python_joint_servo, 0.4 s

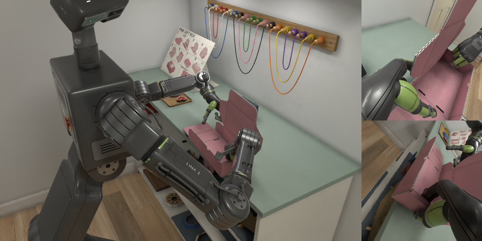R joints 39 39 -53 99 69 -58 -48, 471 -114 845, 24 -3 -97, 11 99 0, 5, tips 17 33 125, 23 52 123, 5 52 122, -10 43 52, -23 41 51. L joints 46 19 -25 56 82 -86 -11, 525 104 900, -56 -52 -65, -75 64 14, 88, tips 15 5 125, 24 -98 125, 6 -99 125, -10 -40 66, -21 -39 59. Torso joints 461. Base. Camera -152 -862 1614, 40 76 -51, 88 -48 -2
right.servo_j([0.674, 0.689, -0.916, 1.720, 1.203, -1.017, -0.834])
right.gripper.move(0.005)
right.move_thumb(0.017, 0.033, 0.125)
right.move_index(0.023, 0.052, 0.123)
right.move_middle(0.005, 0.052, 0.122)
right.move_ring(-0.010, 0.043, 0.052)
right.move_little(-0.023, 0.041, 0.051)
left.servo_j([0.800, 0.327, -0.433, 0.973, 1.440, -1.502, -0.184])
left.gripper.move(0.088)
left.move_thumb(0.015, 0.005, 0.125)
left.move_index(0.024, -0.098, 0.125)
left.move_middle(0.006, -0.099, 0.125)
left.move_ring(-0.010, -0.040, 0.066)
left.move_little(-0.021, -0.039, 0.059)
torso.move(0.461)
base.move(0.000, 0.000, 0.000)

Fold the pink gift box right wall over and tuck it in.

right.servo_j([0.648, 0.669, -0.930, 1.655, 1.221, -0.989, -0.880])
right.gripper.move(0.000)
right.move_thumb(0.016, 0.047, 0.120)
right.move_index(0.023, 0.053, 0.123)
right.move_middle(0.005, 0.053, 0.122)
right.move_ring(-0.010, 0.043, 0.057)
right.move_little(-0.022, 0.041, 0.051)
left.servo_j([0.807, 0.321, -0.437, 0.957, 1.440, -1.507, -0.193])
left.gripper.move(0.086)
left.move_index(0.024, -0.093, 0.127)
left.move_middle(0.006, -0.099, 0.126)
left.move_ring(-0.010, -0.040, 0.065)
left.move_little(-0.021, -0.040, 0.059)
base.move(0.000, 0.000, -0.001)
